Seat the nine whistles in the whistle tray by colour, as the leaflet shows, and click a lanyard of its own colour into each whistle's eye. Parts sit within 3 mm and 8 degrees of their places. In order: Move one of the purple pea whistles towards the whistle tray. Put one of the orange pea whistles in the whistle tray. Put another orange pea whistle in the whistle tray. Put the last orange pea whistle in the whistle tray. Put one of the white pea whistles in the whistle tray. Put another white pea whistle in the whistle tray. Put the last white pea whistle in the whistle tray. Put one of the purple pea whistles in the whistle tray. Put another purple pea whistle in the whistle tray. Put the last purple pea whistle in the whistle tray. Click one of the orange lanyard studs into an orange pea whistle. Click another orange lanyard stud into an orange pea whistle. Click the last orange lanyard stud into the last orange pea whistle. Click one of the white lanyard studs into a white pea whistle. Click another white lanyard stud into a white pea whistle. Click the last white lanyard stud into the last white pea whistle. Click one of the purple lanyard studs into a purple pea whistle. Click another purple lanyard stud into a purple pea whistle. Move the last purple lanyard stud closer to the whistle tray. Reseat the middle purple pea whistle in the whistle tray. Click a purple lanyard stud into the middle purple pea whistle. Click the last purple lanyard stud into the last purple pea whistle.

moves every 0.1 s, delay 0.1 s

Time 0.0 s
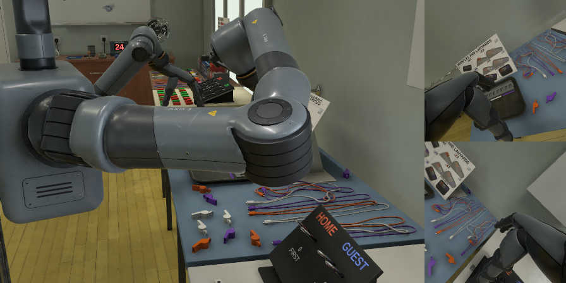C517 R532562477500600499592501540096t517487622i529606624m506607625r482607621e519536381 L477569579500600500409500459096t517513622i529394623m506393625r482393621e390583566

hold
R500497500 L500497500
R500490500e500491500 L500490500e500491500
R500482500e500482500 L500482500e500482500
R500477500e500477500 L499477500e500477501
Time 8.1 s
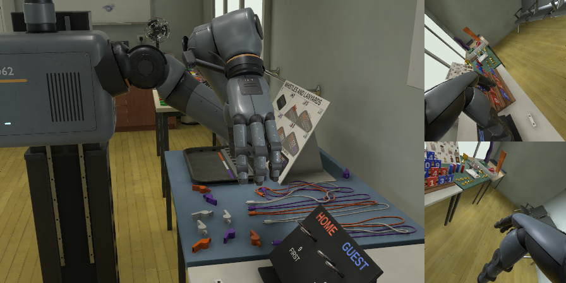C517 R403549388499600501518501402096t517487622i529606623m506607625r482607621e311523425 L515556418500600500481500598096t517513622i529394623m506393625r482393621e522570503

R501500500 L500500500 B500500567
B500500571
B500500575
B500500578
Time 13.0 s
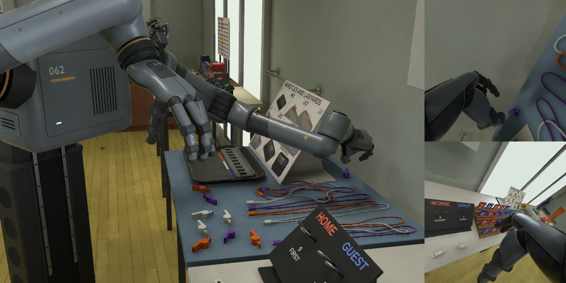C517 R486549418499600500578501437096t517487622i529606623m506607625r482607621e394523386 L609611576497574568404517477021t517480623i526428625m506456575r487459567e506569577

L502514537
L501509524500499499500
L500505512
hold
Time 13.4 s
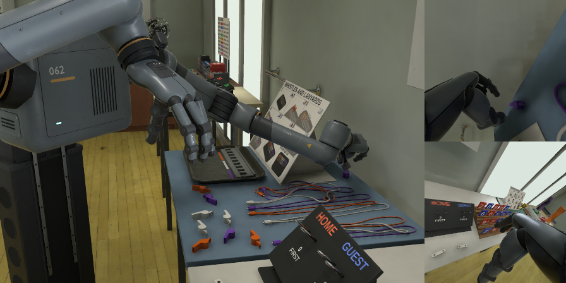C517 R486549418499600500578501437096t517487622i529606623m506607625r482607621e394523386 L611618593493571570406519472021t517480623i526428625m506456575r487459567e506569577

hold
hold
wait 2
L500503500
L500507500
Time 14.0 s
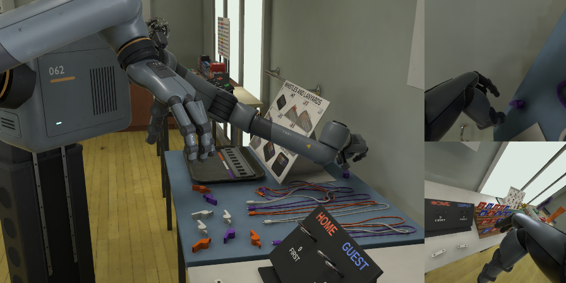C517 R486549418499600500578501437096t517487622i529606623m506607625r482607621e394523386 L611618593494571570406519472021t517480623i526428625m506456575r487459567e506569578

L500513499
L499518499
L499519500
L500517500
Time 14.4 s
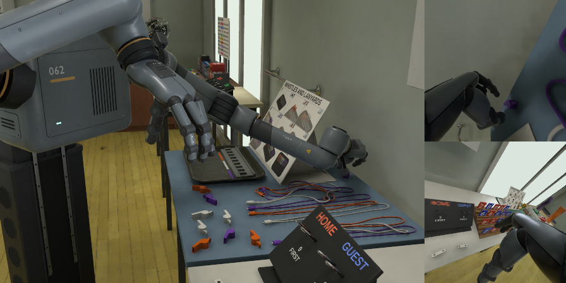C517 R486549418499600500578501437096t517487622i529606623m506607625r482607621e394523386 L611624593494571570406519472021t517480623i526428625m506456575r487459567e506571575

L500512500500501500500
L499507500
hold
L500501500
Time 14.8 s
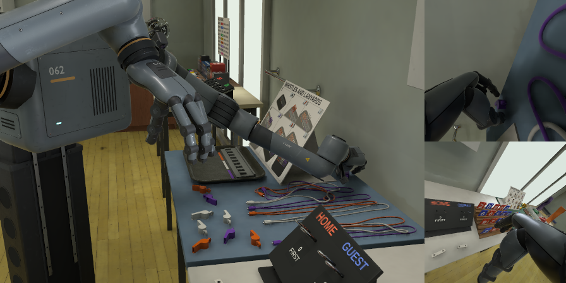C517 R486549418499600500578501437096t517487622i529606623m506607625r482607621e394523386 L610629593494571571406519473021t517480623i526428625m506456575r487459567e506572573

hold
hold
Lt500498500i500502500
Lt500495500i500504500
hold
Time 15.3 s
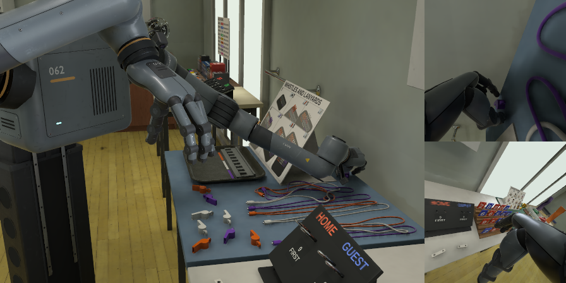C517 R486549418499600500578501437096t517487622i529606623m506607625r482607621e394523386 L611630593494571570406519473021t517480623i526428625m506456575r487459567e506572572

Lt500496500i500504500
Lt500496500i500504500
Li500504500
Lt500496500i500504500
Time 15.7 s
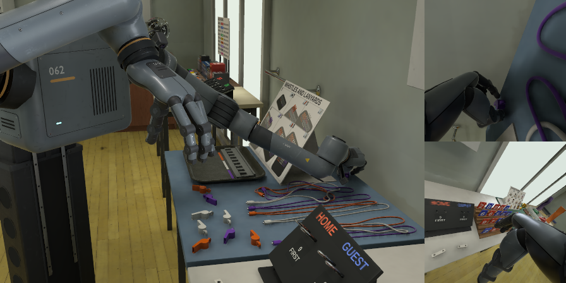C517 R486549418499600500578501437096t517487622i529606623m506607625r482607621e394523386 L611630593494571570406519473014t517475623i525433625m506456575r487459567e506572572

Lt500497500i500504500
Lt500496500i500504500
Lt500499500i500502500
Lt500495499i499505498m500500498r500500498
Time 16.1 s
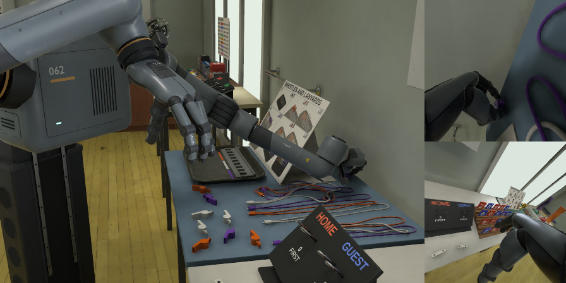C517 R486549418499600500578501437096t517487622i529606623m506607625r482607621e394523386 L611630593494571570406519473009t517471624i525437625m506456575r487459567e506572572

Li500506498m500500497r500500497
Lt501492498i500507498
Lm500500497r500500497
Lm500500497r500500497
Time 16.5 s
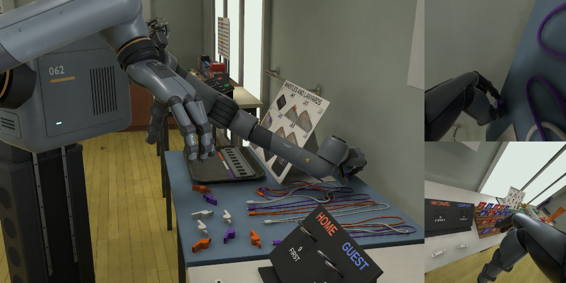C517 R486549418499600500578501437096t517487622i529606623m506607625r482607621e394523386 L611630593494571570406519473007t516471623i525438625m506456572r487459564e506572572

Lm500500497
Lt501494499i499507498m500500497r500500497
L500499500
L500495500m500500497r500499497
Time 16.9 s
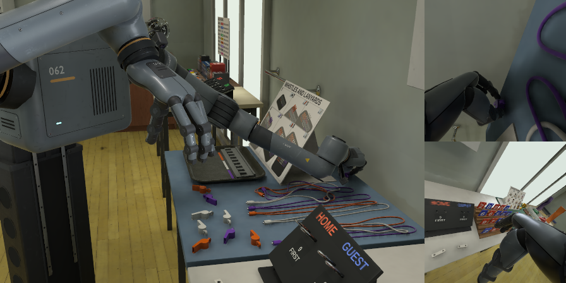C517 R486549418499600500578501437096t517487622i529606623m506607625r482607621e394523386 L611630593494571570406519473007t516470623i525438625m506456568r487459561e506572572

L500488499
L499479492
L497472482500501500500
L495472464500506501500
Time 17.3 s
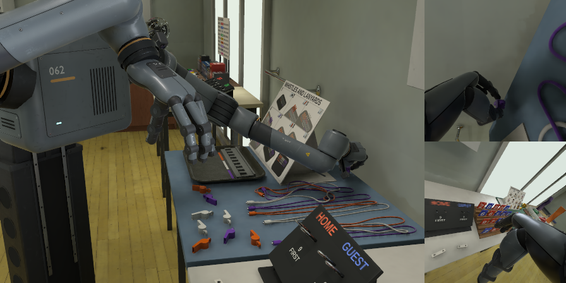C517 R486549418499600500578501437096t517487622i529606623m506607625r482607621e394523386 L610623591495571570406519473007t516470624i525438625m506456566r487458558e506571575

L491474449500512501500
L486478442500522500500e488497522
L481483442500530500500e483493531
L473487448500535501500e478489537
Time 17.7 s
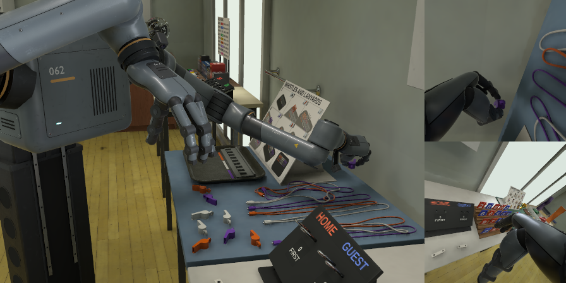C517 R486549418499600500578501437096t517487622i529606623m506607625r482607621e394523386 L607612569512571570402519498007t516470624i525438625m506456566r487458558e502571581

L467490455500536501500e475483540
L461494462500536500500
L458496468499536500500
L456497471499537501500
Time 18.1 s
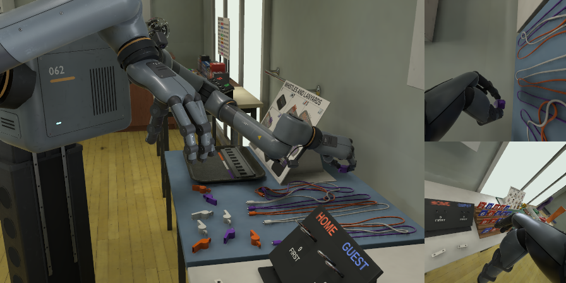C517 R486549418499600500578501437096t517487622i529606623m506607625r482607621e394523386 L596608551543570557411519542007t516470624i525438625m506456566r487458558e492564598

L457498473499537501500
L458498474499536501500
L457498474500537500500
L456498474500537500500
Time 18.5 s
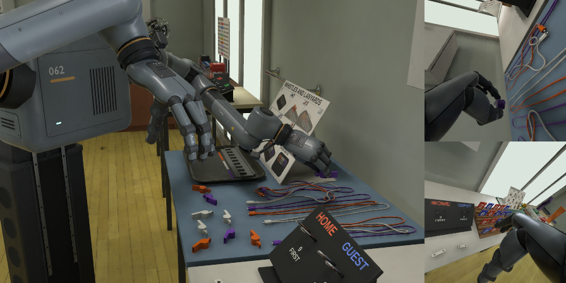C517 R486549418499600500578501437096t517487622i529606623m506607625r482607621e394523386 L575606536567570522452519586007t516470624i525438625m506456566r487458558e479552611

L454498474499537501500
L451497473499536501500
L448497472499534501500t502493498r500499500
L450498473499529501500
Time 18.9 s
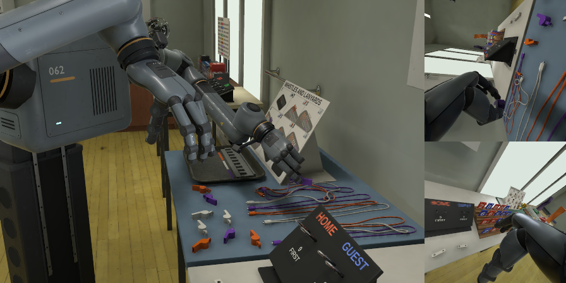C517 R486549418499600500578501437096t517487622i529606623m506607625r482607621e394523386 L555605523569571484504518598007t516470624i525438625m506456566r487458558e471545616

L457498477499523500500
L471499485500515500500
L485500492500508501500
L494501497
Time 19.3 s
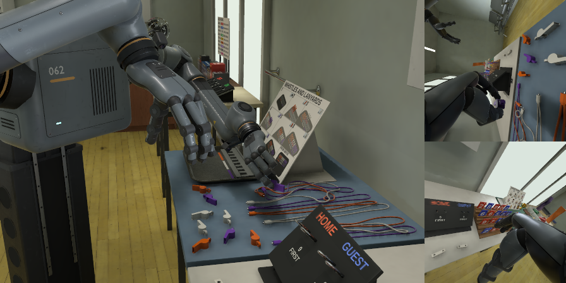C517 R486549418499600500578501437096t517487622i529606623m506607625r482607621e394523386 L539604514562570465532518593007t517470623i525438625m506456566r487457558e470541618

hold
hold
L500500500500501500500
hold
hold
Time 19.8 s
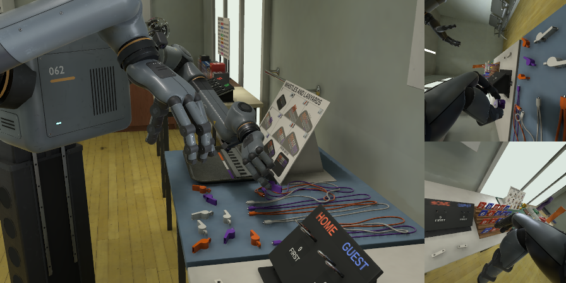C517 R486549418499600500578501437096t517487622i529606623m506607625r482607621e394523386 L538604513561571464533519592007t517470623i525438625m506456566r487457558e470541617

B500500501
B499500508
B498500522
R500500501 L500500502 B497500538
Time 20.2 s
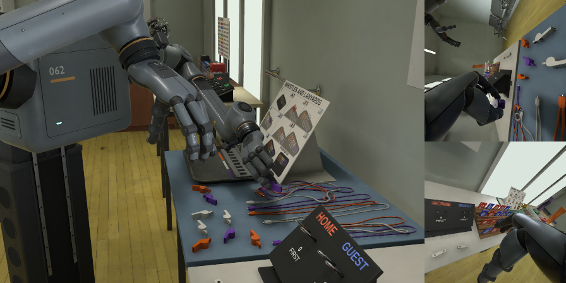C517 R486549419499600500578501438096t517487622i529606623m506607625r482607621e395523386 L538604514561571464533519592007t517470623i525438625m506456566r487457558e470541618

B496500552
R501499503 L500500502 B495500561
L499500501500499500500 B494500568
L499499501 B494500571
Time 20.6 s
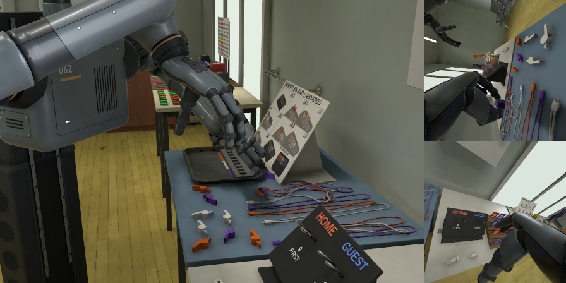C517 R500549435499600500588501452096t517487622i529606623m506607625r482607621e412523387 L534604538566571475517519597007t517470623i525438625m506456566r487457558e453541627

B494500572
R500500500 B494500569
B494500563
B495500552
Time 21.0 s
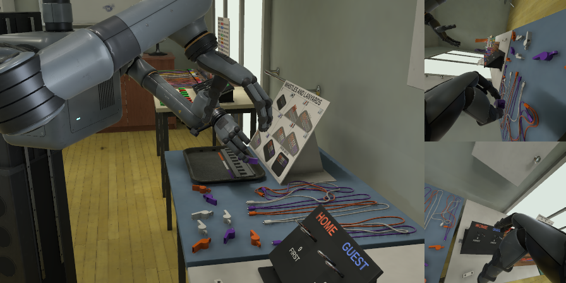C517 R512549459499600500596501471096t517487622i529606623m506607625r482607621e437523393 L524604567570571490495519598007t517470623i525438625m506456566r487457558e425540636

L500500499 B496500539
R499500498 B498500524
L501500498 B499500509
R500501497
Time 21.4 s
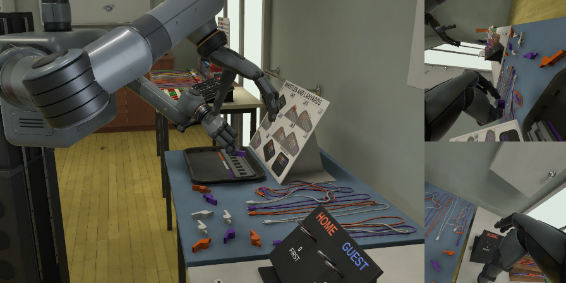C517 R516549471499600499598501481096t517487622i529606623m506607625r482607621e451523399 L517604579571571497485519597007t517470623i525438625m506456566r487457558e408541639

hold
hold
R500499501
L500500500
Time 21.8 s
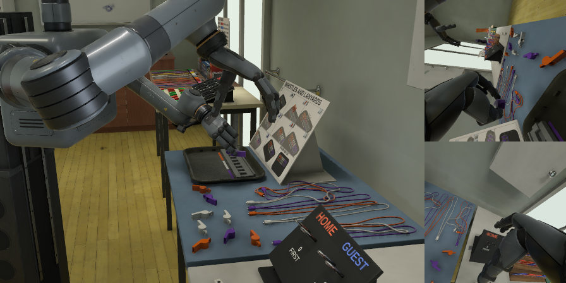C517 R516549470499600500598501481096t517487622i529606623m506607625r482607621e450523399 L517604579571571497485519597007t517470623i525438625m506456566r487457558e408541639

hold
hold
hold
R505497496503499503500
R513494491506498507500
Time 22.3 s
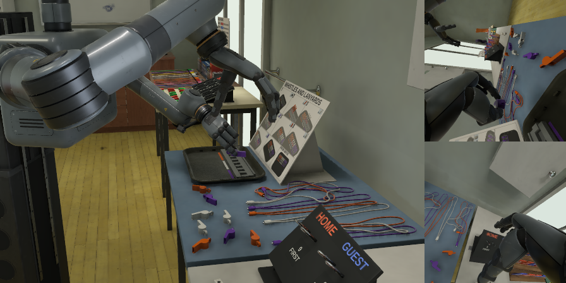C517 R516549471499600500598501481096t517487622i529606623m506607625r482607621e451523399 L517604579571571497485519597007t517470623i525438625m506456566r487457558e408541639

R521491485511497515500
R528489480515496521500
R531488478517496525500
R532488478517497527500
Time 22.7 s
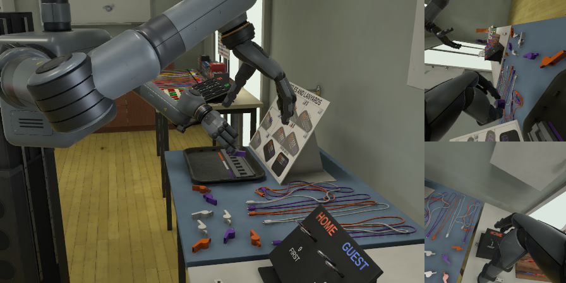C517 R524545465478596514596524488096t517487622i529606623m506607625r482607621e453524400 L517604579571571497485519597007t517470623i525438625m506456566r487457558e408541639

R529489481514499524500
R524491484510500518500
R515494489505501511500
R507497494502501505500
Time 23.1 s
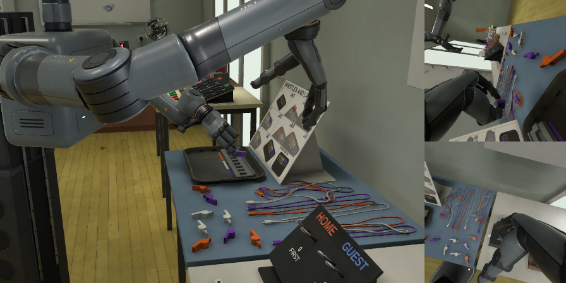C517 R535540458445577532582558499096t517487622i529606623m506607625r482607621e465523411 L517604579571571497485519597007t517470623i525438625m506456566r487457558e408541639

R502498497
hold
hold
R500501500500500500500
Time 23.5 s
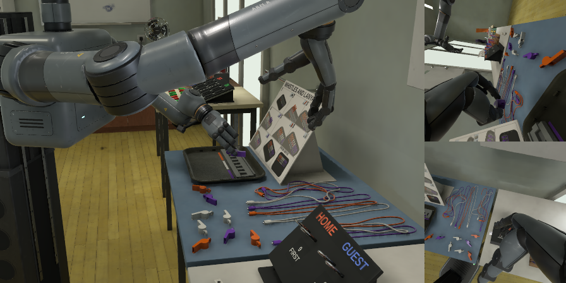C517 R536539456442574534579562500096t517487622i529606623m506607625r482607621e467522414 L517604579571571497485519597007t517470623i525438625m506456566r487457558e408541639

hold
hold
hold
L506503498
L513507496
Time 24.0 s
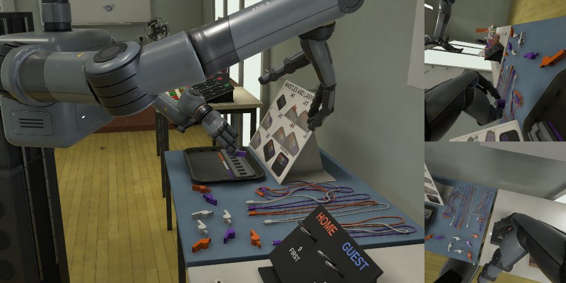C517 R536539456442574534579562500096t517487622i529606623m506607625r482607621e467522414 L517604579571571497485519597007t517470623i525438625m506456566r487457558e408541639

L522513490499500500500
L525520482498500501500
L511527472498500501500
L492533465498499501500
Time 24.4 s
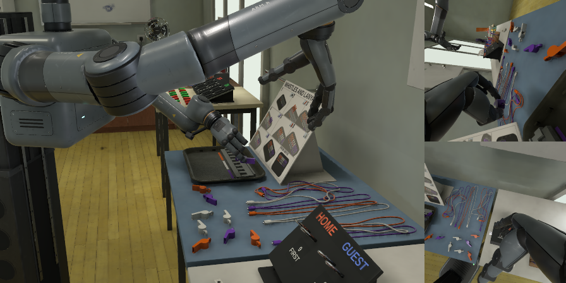C517 R536539456442574534579562500096t517487622i529606623m506607625r482607621e467522414 L525610574570571496485520597007t517470623i525438625m506456566r487457558e419548639

L478533469498499500500
L472528478498500500500
L475522488
L483516494
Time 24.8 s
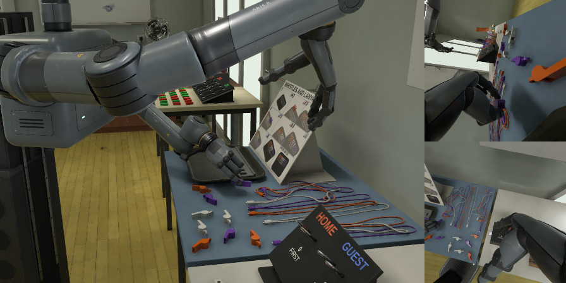C517 R536539456442574534579562500096t517487622i529606623m506607625r482607621e467522414 L519624561570571495484523596007t517470623i525438625m506456566r487457558e416562633

L490510497
L494506498
Lt502494499i499508498
hold
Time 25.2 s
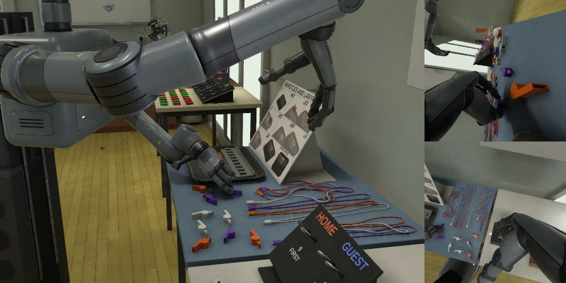C517 R537539456442574534579562500096t517487622i529606623m506607625r482607621e467522414 L513629560570572494485523596007t517470623i525438625m506456566r487457558e410566630

hold
hold
Lt501495499i499505498
L499500500500500499500t501498500i500502500
